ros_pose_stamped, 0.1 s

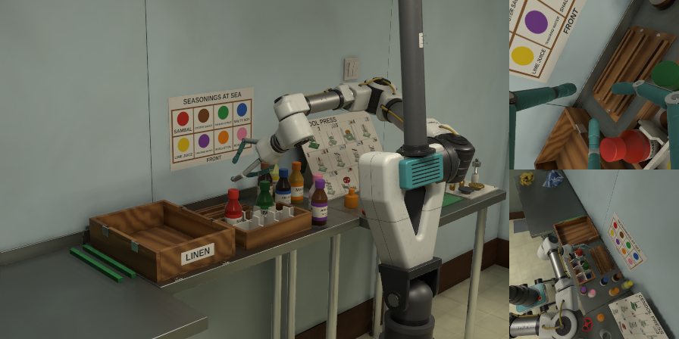R 635 35 1013, 82 3 -57, -57 -2 -82, 54, tips 0 -33 199, 29 16 200, -29 17 200. Base. Camera -880 1228 1555, 74 -61 -27, -64 -77 1
pose: {position: {x: 0.6348, y: 0.0348, z: 1.0127}, orientation: {x: -0.638, y: 0.614, z: -0.323, w: 0.336}}
gripper: {position: 0.0537}
thumb: {thumb_x: 0.0000, thumb_y: -0.0334, thumb_z: 0.1994}
index: {index_x: 0.0288, index_y: 0.0164, index_z: 0.1997}
middle: {middle_x: -0.0287, middle_y: 0.0166, middle_z: 0.1997}
base: {forward: 0.0000, left: 0.0000, turn_left: 0.000}

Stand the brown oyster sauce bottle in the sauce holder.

pose: {position: {x: 0.6748, y: -0.0228, z: 1.0177}, orientation: {x: -0.624, y: 0.626, z: -0.333, w: 0.329}}
gripper: {position: 0.0542}
thumb: {thumb_x: 0.0000, thumb_y: -0.0333, thumb_z: 0.2001}
index: {index_x: 0.0292, index_y: 0.0166, index_z: 0.1998}
middle: {middle_x: -0.0291, middle_y: 0.0168, middle_z: 0.1998}
